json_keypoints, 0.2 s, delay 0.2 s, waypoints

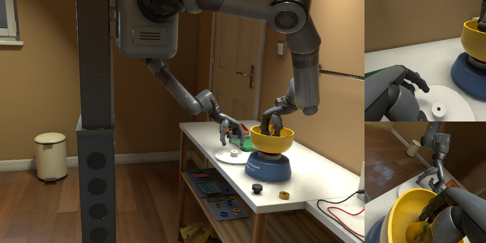R 492 -64 903, 0 1 -100, -21 98 1, 25, tips 17 23 124, 25 64 125, 6 65 124, -14 42 56. L 431 133 820, -6 -54 -84, -100 0 7, 38, tips 17 -9 124, 27 -82 125, 6 -44 75, -13 -40 67. Base. Camera -82 -1092 1248, 23 94 -25, 97 -22 3
{"right": {"points": [491.6, -64.7, 1023.4, 496.9, -85.7, 903.3, 487.3, -41.7, 903.6], "thumb": [17.4, 23.3, 123.9], "index": [25.1, 64.3, 125.0], "middle": [5.6, 65.5, 124.3], "ring": [-13.5, 42.4, 56.3]}, "left": {"points": [438.6, 197.0, 920.5, 402.3, 132.4, 821.7, 460.2, 132.6, 817.4], "thumb": [17.3, -8.6, 123.7], "index": [26.8, -82.4, 124.9], "middle": [5.6, -43.9, 74.7], "ring": [-13.1, -40.3, 66.6]}, "base": [0.0, 0.0, 0.000]}

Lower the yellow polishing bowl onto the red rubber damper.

{"right": {"points": [492.1, -64.5, 1046.6, 498.6, -95.4, 926.6, 486.0, -33.5, 926.7], "thumb": [17.4, 14.0, 123.9], "index": [26.2, 77.9, 125.0], "middle": [5.6, 77.9, 124.3], "ring": [-13.5, 40.9, 61.3]}, "left": {"points": [439.7, 196.9, 920.6, 405.1, 132.7, 821.6, 458.3, 132.4, 817.6], "thumb": [16.9, -12.5, 123.7], "index": [26.7, -75.8, 124.9], "middle": [5.6, -44.1, 74.4], "ring": [-13.3, -40.1, 65.8]}}
